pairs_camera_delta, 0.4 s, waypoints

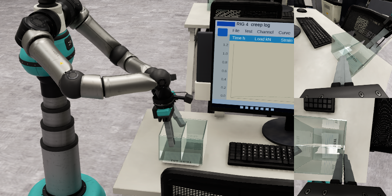R 83 148 1639, 18 91 38, -23 42 -88, 4. L 125 92 1775, 45 77 -45, -73 2 -69, 0. Camera 927, -2 -91 -42

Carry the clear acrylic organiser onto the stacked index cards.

R: position x=+3 y=+13 z=+11 rotation rx=-0.2 ry=+0.6 rz=-0.1 grip=-4 | L: position x=-3 y=+13 z=-1 rotation rx=-1.0 ry=+0.9 rz=+0.2
